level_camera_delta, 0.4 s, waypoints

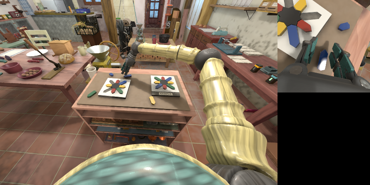R -134 465 737, -51 85 -10, -19 0 98, 46. Head -9 45. Camera 553, 0 71 70, 100 0 0

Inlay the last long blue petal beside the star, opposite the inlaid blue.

R515509517501496500500
